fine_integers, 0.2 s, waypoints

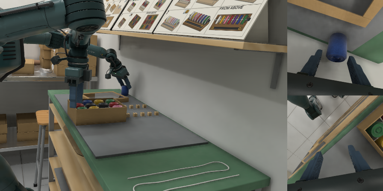R 333 -55 125, 0 1 -100, 36 93 1, 57. L 646 530 68, 51 25 -83, -42 91 1, 57. Base. Camera 274 -961 369, 30 93 -22, 95 -29 9
33278,-5479,12549,-5713,-30829,-101,5695,64605,53037,6796,-5474,24938,1826,5687,0,0,0

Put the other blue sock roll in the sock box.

33248,-5487,12556,-5718,-30814,-92,5695,64801,53142,6581,-5466,24916,1828,5687,0,-3,0
